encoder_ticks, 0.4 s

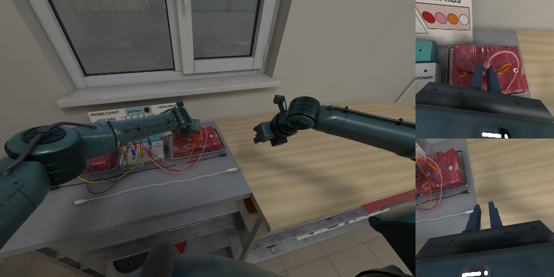R joints 70 74 -70 124 59 -71 53, 478 -310 167, 57 0 -82, 0 -100 0, 19. L joints 87 -3 -106 53 58 -46 61, 678 -76 108, 68 -18 -72, -26 -97 0, 11. Torso joints 376. Base. Head -14 39. Camera 112 -21 516, 75 -19 -63, -25 -97 0
2845,2894,1247,3461,2720,1242,2645,19,3038,2008,840,2649,2709,1521,2743,11,376,0,0,2048,1886,2491

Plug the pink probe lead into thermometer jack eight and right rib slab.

2845,2894,1247,3461,2720,1242,2645,19,3030,2005,839,2642,2705,1526,2743,0,376,0,0,2048,1886,2491
